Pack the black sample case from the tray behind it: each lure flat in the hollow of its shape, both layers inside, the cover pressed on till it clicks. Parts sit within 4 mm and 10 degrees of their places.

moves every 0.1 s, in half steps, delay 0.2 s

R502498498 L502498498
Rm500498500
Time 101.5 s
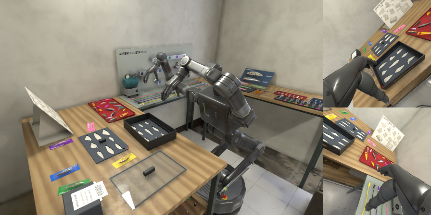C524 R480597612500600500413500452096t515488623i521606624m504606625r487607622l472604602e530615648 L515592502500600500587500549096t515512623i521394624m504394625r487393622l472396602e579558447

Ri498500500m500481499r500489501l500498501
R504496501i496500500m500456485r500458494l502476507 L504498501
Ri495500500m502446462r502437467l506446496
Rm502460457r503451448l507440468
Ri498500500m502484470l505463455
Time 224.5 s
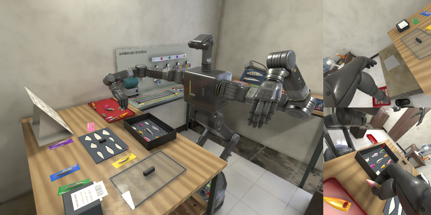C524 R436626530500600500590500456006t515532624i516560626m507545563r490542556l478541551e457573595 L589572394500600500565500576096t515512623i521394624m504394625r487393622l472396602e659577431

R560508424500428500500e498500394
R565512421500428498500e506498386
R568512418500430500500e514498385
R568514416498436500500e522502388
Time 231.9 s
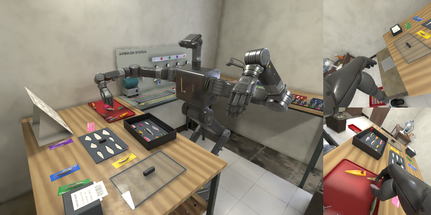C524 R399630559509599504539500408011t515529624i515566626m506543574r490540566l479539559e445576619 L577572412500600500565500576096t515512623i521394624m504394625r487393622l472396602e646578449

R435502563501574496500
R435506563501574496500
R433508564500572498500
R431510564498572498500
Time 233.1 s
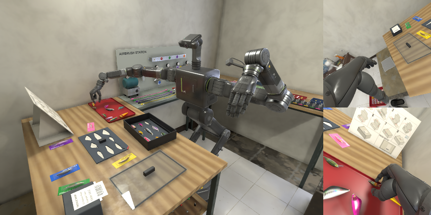C524 R359639597511598486419500441011t515529624i515566626m506543574r490540566l479539559e448581629 L577572412500600500565500576096t515512623i521394624m504394625r487393622l472396602e646578449

R495500503
hold
hold
hold
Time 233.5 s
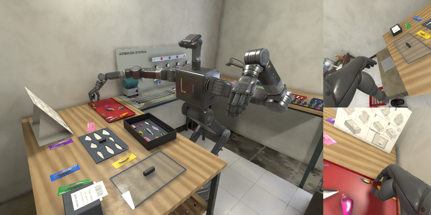C524 R356640600510598485416500446011t515529624i515566626m506543574r490540566l479539559e447582626 L577572412500600500565500576096t515512623i521394624m504394625r487393622l472396602e646578449

hold
R500498498
hold
R500498498
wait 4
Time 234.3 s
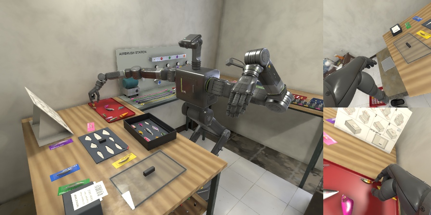C524 R356640599510598485416500446011t515529624i515566626m506543574r490540566l479539559e447582626 L577572412500600500565500576096t515512623i521394624m504394625r487393622l472396602e646578449

hold
R502498500500494500500
R504498501500488500500
hold
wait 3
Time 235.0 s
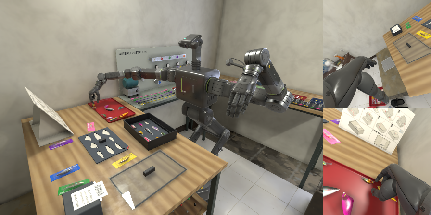C524 R357641599511598486419500441011t515529624i515566626m506543574r490540566l479539559e446583624 L577572412500600500565500576096t515512623i521394624m504394625r487393622l472396602e646578449

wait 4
R506502485511496506500
R513510472523490510500
R517516466524488512500
R515522472521492509500
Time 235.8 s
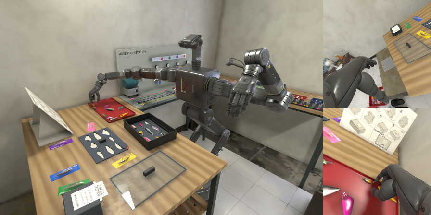C524 R358642597508599493421502439011t515529624i515566626m506543574r490540566l479539559e447581627 L577572412500600500565500576096t515512623i521394624m504394625r487393622l472396602e646578449

R509524483511496506500
R503520494
R502512502
R505502505
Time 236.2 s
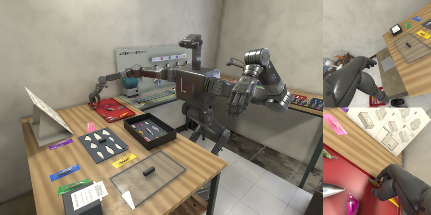C524 R359647594504600503423505436011t515529624i515566626m506543574r490540566l479539559e447580628 L577572412500600500565500576096t515512623i521394624m504394625r487393622l472396602e646578449

R509498507
R513498510
R515498510
R515498510
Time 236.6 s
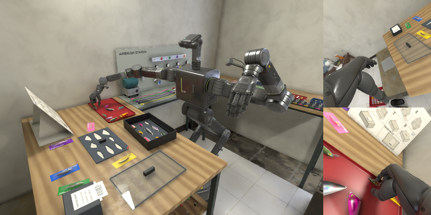C524 R361647595504600503423505436011t515529624i515566626m506543574r490540566l479539559e448580631 L577572412500600500565500576096t515512623i521394624m504394625r487393622l472396602e646578449

R511498510
R507498507
R506496503
R502490502
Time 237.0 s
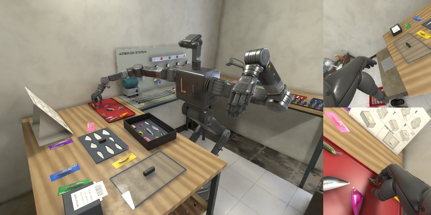C524 R363647596504600503423505436011t515529624i515566626m506543574r490540566l479539559e450580634 L577572412500600500565500576096t515512623i521394624m504394625r487393622l472396602e646578449

R499476506496500499500
R494464513490500496500
R486468526481500491500
R478478535474500488500
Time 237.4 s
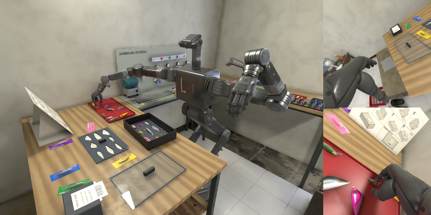C524 R363643598504600500423504436011t515529624i515566626m506543574r490540566l479539559e450579635 L577572412500600500565500576096t515512623i521394624m504394625r487393622l472396602e646578449

R483490528477500490500
hold
R500498502
hold
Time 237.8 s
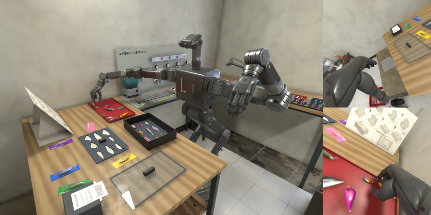C524 R360640602511599486423499436011t515529624i515566626m506543574r490540566l479539559e448583629 L577572412500600500565500576096t515512623i521394624m504394625r487393622l472396602e646578449

hold
hold
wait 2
R503506478509494507500e506484511
R509516459518490515500
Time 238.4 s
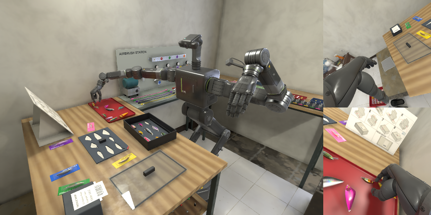C524 R360640602510599487423499436011t515529624i515566626m506543574r490540566l479539559e448583629 L577572412500600500565500576096t515512623i521394624m504394625r487393622l472396602e646578449

R511528453520488517500
R508536463516490515500
R503536480
R501530492t500502500i500495499
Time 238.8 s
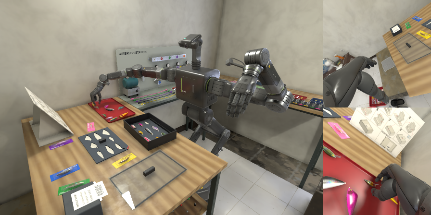C524 R361644596502600497427500431011t515529624i515566626m506543574r490540566l479539559e449581632 L577572412500600500565500576096t515512623i521394624m504394625r487393622l472396602e646578449

R500518500t500505500i501493500
hold
R500500500t500504500i501495500
Rt500501500i500497499
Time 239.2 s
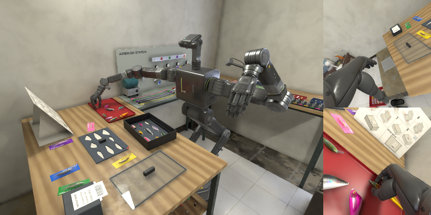C524 R361650594500600500428500430006t515531624i516561626m506543574r490540566l479539559e449582631 L577572412500600500565500576096t515512623i521394624m504394625r487393622l472396602e646578449

Rt501505498i501493497m500500499r500500499l500500499
Rt501509497i501491496m500500497r500500497l500500497
Ri501492497
Rm500500497r500500497l501500497
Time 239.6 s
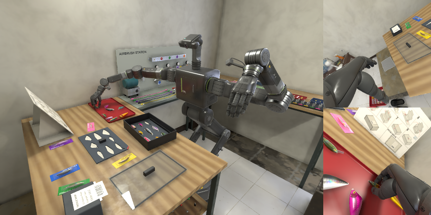C524 R361650594500600500428500430004t515532624i516558625m506543573r490540565l479539558e448582631 L577572412500600500565500576096t515512623i521394624m504394625r487393622l472396602e646578449

R500496500m500500497r500500497
R500480500m500500497l501501498
R502456500m500500497r500500497l500500498
R502418500
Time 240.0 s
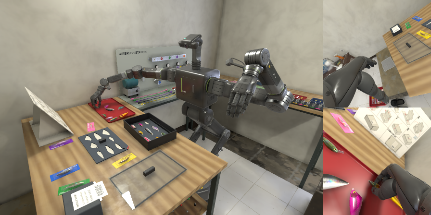C524 R361649594500600500428500430004t515532624i516558625m506544569r490540561l479540555e449582631 L577572412500600500565500576096t515512623i521394624m504394625r487393622l472396602e646578449

R505390497500498500500m500500497r500501497l500500498
R518376487500486500500e510452516
R540384478502472500500m500500497l500501498e511458520
R566412464502456500500i501493498m500500497r500501499e518472529
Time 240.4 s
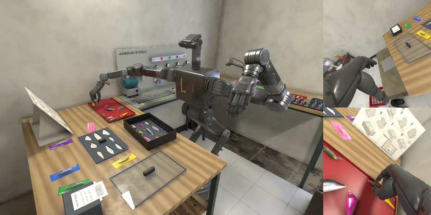C524 R361633594500600500429500429004t515533624i516558625m506544566r490540558l479540553e450575635 L577572412500600500565500576096t515512623i521394624m504394625r487393622l472396602e646578449

R587446451502444500500e521490532
R598476443500434500500m500501499r500501499l500501499e514500527
R596492444500432500500e510502516
R594498444500428500500
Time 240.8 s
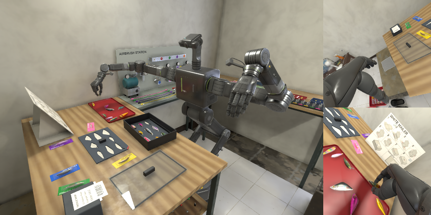C524 R377618585499600501460500408004t515533624i516559625m506544563r490542557l478541551e454571641 L577572412500600500565500576096t515512623i521394624m504394625r487393622l472396602e646578449

R592500446500426500500i501492498r499501499
R589502447500426500500
R587502449498424500500
R585500451498424500500e488496476
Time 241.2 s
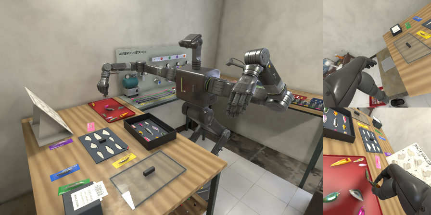C524 R393617575497600501502501400004t515533624i516559625m506545563r490542556l478542551e454572641 L577572412500600500565500576096t515512623i521394624m504394625r487393622l472396602e646577449

R582500452498424500500e484492471
R582500452498424500500e483490465
R580502452500424500500e482492459
R580500452500424500500e481490454
